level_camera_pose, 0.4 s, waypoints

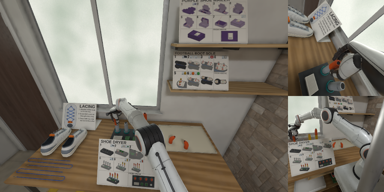R -262 662 763, -1 100 3, -59 -3 81, 40, tips 21 34 177, 34 94 178, 9 96 178, -14 60 80, -32 59 73. Base. Camera 853, 0 46 89, 100 0 0
R435666441499600503441497581040t500500500i500500500m500500500r500500500l500500500 B500500500

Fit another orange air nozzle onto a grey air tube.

R435645434499600503441497580057t500493500i500511500m500508500r500496511l501497511
